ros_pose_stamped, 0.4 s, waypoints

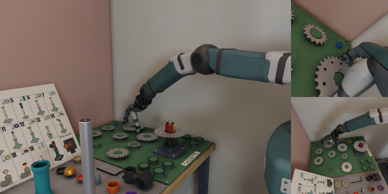R 811 -242 16, 6 -2 -100, 94 -32 7, 96, tips 16 -15 121, 22 106 124, 4 107 125. Base. Camera 83 632 405, 58 -79 -20, -81 -59 -1
pose: {position: {x: 0.8111, y: -0.2423, z: 0.0156}, orientation: {x: 0.813, y: 0.581, z: 0.019, w: 0.028}}
gripper: {position: 0.0960}
thumb: {thumb_x: 0.0157, thumb_y: -0.0149, thumb_z: 0.1214}
index: {index_x: 0.0217, index_y: 0.1059, index_z: 0.1242}
middle: {middle_x: 0.0040, middle_y: 0.1069, middle_z: 0.1251}
base: {forward: 0.0000, left: 0.0000, turn_left: 0.000}

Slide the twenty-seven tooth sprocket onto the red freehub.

pose: {position: {x: 0.7912, y: -0.2321, z: 0.0556}, orientation: {x: 0.815, y: 0.578, z: 0.022, w: 0.026}}
gripper: {position: 0.0916}
thumb: {thumb_x: 0.0150, thumb_y: -0.0100, thumb_z: 0.1228}
index: {index_x: 0.0214, index_y: 0.1020, index_z: 0.1256}
middle: {middle_x: 0.0040, middle_y: 0.1038, middle_z: 0.1255}
